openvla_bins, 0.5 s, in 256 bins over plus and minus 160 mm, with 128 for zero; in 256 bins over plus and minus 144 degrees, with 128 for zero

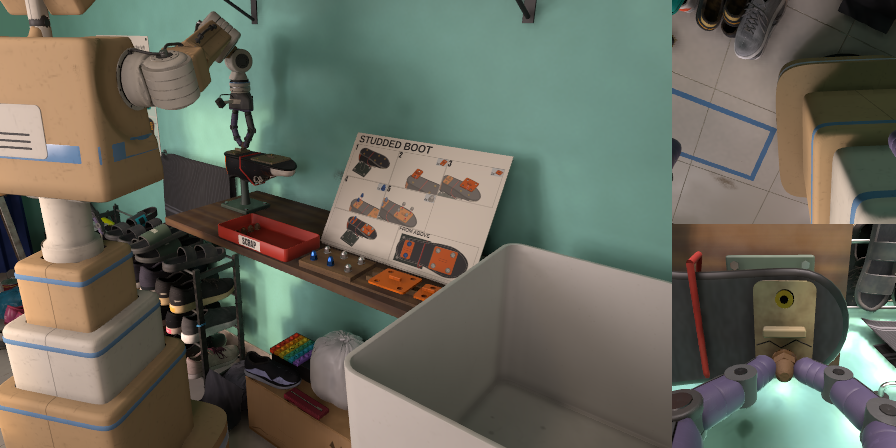R -279 -247 1575, 0 93 36, -73 -24 64, 10, tips 0 -13 146, 0 14 146. L -743 9 1518, 0 94 35, 97 9 -24, 126, tips 0 75 146, 0 -74 147. Base. Camera 1269, 0 -94 -35

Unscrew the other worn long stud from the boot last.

129 128 128 128 88 113 0 128 139 122 128 114 120 128 128 128 128 128 128 255 128 128 128 128 128 128 128 128 128
